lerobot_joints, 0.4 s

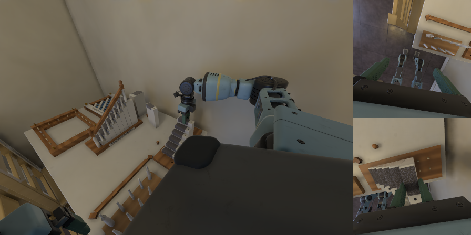R joints 117 90 -100 102 89 -83 13, 393 -548 173, 0 1 -100, -2 -100 -1, 31. L joints 114 20 -72 125 -79 104 -72, 320 47 302, 0 0 -100, 2 -100 0, 110. Torso joints 434. Base. Head -57 38. Camera 146 -72 607, 43 -66 -62, -84 -55 0
{"right_j1.pos": 117.3, "right_j2.pos": 89.7, "right_j3.pos": -100.0, "right_j4.pos": 102.0, "right_j5.pos": 88.9, "right_j6.pos": -83.4, "right_j7.pos": 13.5, "right_grip.pos": 28, "left_j1.pos": 113.9, "left_j2.pos": 19.9, "left_j3.pos": -72.2, "left_j4.pos": 125.3, "left_j5.pos": -79.0, "left_j6.pos": 104.4, "left_j7.pos": -72.0, "left_grip.pos": 100, "t1.pos": 433.7, "forward.pos": 0.0, "left.pos": 0.0, "turn_left.pos": 0.0, "pan.pos": -56.8, "tilt.pos": 38.0}

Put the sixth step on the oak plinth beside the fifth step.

{"right_j1.pos": 116.5, "right_j2.pos": 89.6, "right_j3.pos": -100.4, "right_j4.pos": 101.9, "right_j5.pos": 88.9, "right_j6.pos": -82.3, "right_j7.pos": 13.5, "right_grip.pos": 0, "left_j1.pos": 113.9, "left_j2.pos": 19.9, "left_j3.pos": -72.2, "left_j4.pos": 125.3, "left_j5.pos": -79.0, "left_j6.pos": 104.4, "left_j7.pos": -72.0, "left_grip.pos": 100, "t1.pos": 433.7, "forward.pos": 0.0, "left.pos": 0.0, "turn_left.pos": 0.0, "pan.pos": -56.8, "tilt.pos": 38.0}
